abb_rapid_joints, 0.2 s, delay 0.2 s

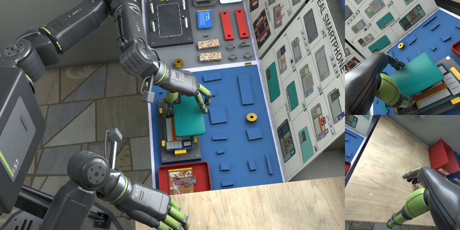R joints 100 43 -68 109 -108 98 -119, 491 -155 175, 0 0 -100, 100 0 0, 96, tips 15 -12 123, 21 106 124, 4 106 125, -13 107 122, -28 104 102. L joints 98 55 -85 122 62 -91 81, 475 228 65, 2 -1 -100, -96 -28 -1, 75, tips 15 -3 124, 24 -94 128, 6 -92 125, -10 -42 58, -21 -40 53. Torso joints 257. Base. Camera 740 -680 1264, -20 58 -79, 97 20 -9
T_ROB_R: MoveAbsJ [100.1,43.2,-68.4,109.2,-107.6,98.2,-118.9], vmax, fine, tool0;
T_ROB_R: g_MoveTo 96.0;
T_ROB_R: Set_thumb [14.9,-12.0,123.1];
T_ROB_R: Set_index [21.1,105.6,124.2];
T_ROB_R: Set_middle [3.9,106.3,125.3];
T_ROB_R: Set_ring [-12.5,106.7,121.6];
T_ROB_R: Set_little [-28.2,104.4,102.2];
T_ROB_L: MoveAbsJ [97.6,55.2,-85.5,122.3,61.7,-91.4,81.2], vmax, fine, tool0;
T_ROB_L: g_MoveTo 74.7;
T_ROB_L: Set_thumb [14.6,-3.4,124.1];
T_ROB_L: Set_index [23.5,-94.0,127.6];
T_ROB_L: Set_middle [6.1,-92.4,125.1];
T_ROB_L: Set_ring [-10.3,-42.1,58.4];
T_ROB_L: Set_little [-21.3,-40.4,53.0];
Set_torso [256.9];
Set_base [0.0,0.0,0.0];

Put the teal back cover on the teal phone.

T_ROB_R: MoveAbsJ [100.2,43.2,-68.4,109.1,-107.5,98.3,-118.9], vmax, fine, tool0;
T_ROB_L: MoveAbsJ [96.4,52.5,-86.8,127.3,60.4,-93.9,88.5], vmax, fine, tool0;
T_ROB_L: g_MoveTo 60.2;
T_ROB_L: Set_thumb [15.6,-8.4,125.1];
T_ROB_L: Set_index [23.2,-97.4,125.5];
T_ROB_L: Set_middle [6.1,-88.5,125.1];
T_ROB_L: Set_ring [-10.5,-42.4,58.2];
T_ROB_L: Set_little [-20.9,-40.2,53.2];
Set_torso [255.8];
Set_base [0.1,0.2,0.0];
